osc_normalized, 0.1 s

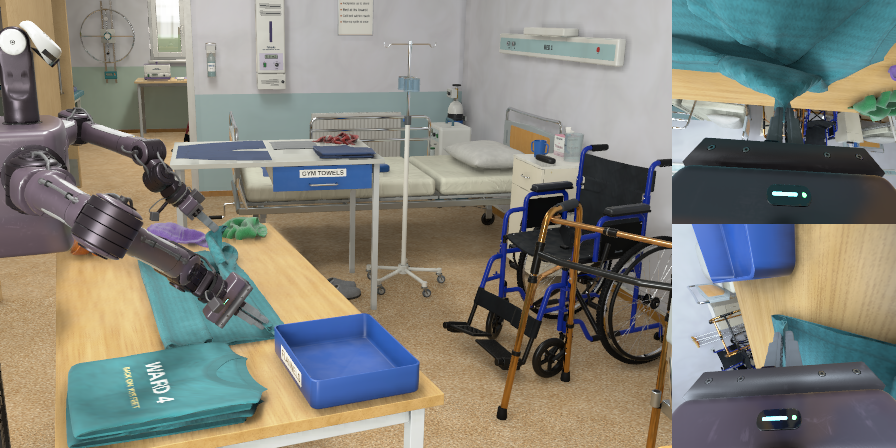R 512 -237 878, 76 0 -65, -65 0 -76, 4. L 506 263 965, 68 1 -73, 0 100 1, 3. Base. Camera 142 -1726 1530, 33 90 -27, 94 -34 0

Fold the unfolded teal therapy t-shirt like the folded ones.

[0.000, 0.000, 0.000, 0.000, 0.000, 0.000, 1.00, -0.063, -0.001, -0.060, -0.002, -0.014, 0.001, 0.90, 0.000, 0.000, 0.000]
